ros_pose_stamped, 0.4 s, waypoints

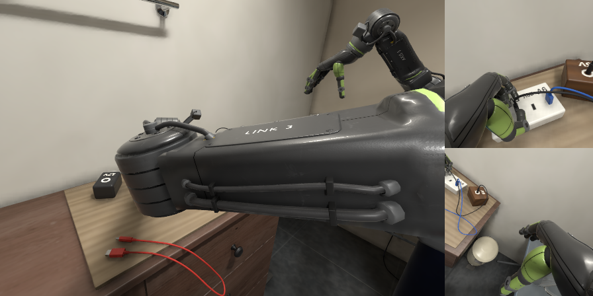R 415 -304 313, 0 0 -100, 100 0 0, 96, tips 15 -12 123, 21 106 124, 4 106 125, -13 107 122, -28 104 102. L 693 90 63, 5 -49 -87, -100 0 -6, 10, tips 18 -29 106, 18 -65 108, 6 -43 73, -10 -40 64, -21 -39 59. Base. Camera 125 431 378, 67 -64 -38, -67 -74 5
right_pose: {position: {x: 0.4146, y: -0.3037, z: 0.3135}, orientation: {x: -0.707, y: -0.707, z: 0.001, w: 0.001}}
right_gripper: {position: 0.0960}
right_thumb: {thumb_x: 0.0150, thumb_y: -0.0120, thumb_z: 0.1231}
right_index: {index_x: 0.0211, index_y: 0.1056, index_z: 0.1242}
right_middle: {middle_x: 0.0040, middle_y: 0.1063, middle_z: 0.1253}
right_ring: {ring_x: -0.0125, ring_y: 0.1067, ring_z: 0.1216}
right_little: {little_x: -0.0281, little_y: 0.1044, little_z: 0.1022}
left_pose: {position: {x: 0.6933, y: 0.0905, z: 0.0635}, orientation: {x: 0.680, y: -0.688, z: 0.198, w: 0.158}}
left_gripper: {position: 0.0098}
left_thumb: {thumb_x: 0.0182, thumb_y: -0.0293, thumb_z: 0.1062}
left_index: {index_x: 0.0182, index_y: -0.0653, index_z: 0.1078}
left_middle: {middle_x: 0.0064, middle_y: -0.0429, middle_z: 0.0731}
left_ring: {ring_x: -0.0099, ring_y: -0.0401, ring_z: 0.0645}
left_little: {little_x: -0.0213, little_y: -0.0386, little_z: 0.0586}
base: {forward: 0.0000, left: 0.0000, turn_left: 0.000}

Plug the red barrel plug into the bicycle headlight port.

right_pose: {position: {x: 0.4136, y: -0.3040, z: 0.3138}, orientation: {x: -0.707, y: -0.707, z: 0.000, w: 0.001}}
left_pose: {position: {x: 0.6921, y: 0.0933, z: 0.0736}, orientation: {x: 0.679, y: -0.689, z: 0.199, w: 0.158}}
left_gripper: {position: 0.0121}
left_thumb: {thumb_x: 0.0176, thumb_y: -0.0270, thumb_z: 0.1063}
left_index: {index_x: 0.0182, index_y: -0.0660, index_z: 0.1078}
left_middle: {middle_x: 0.0057, middle_y: -0.0434, middle_z: 0.0745}
left_ring: {ring_x: -0.0099, ring_y: -0.0401, ring_z: 0.0664}
left_little: {little_x: -0.0211, little_y: -0.0388, little_z: 0.0592}
base: {forward: -0.0001, left: 0.0001, turn_left: 0.000}
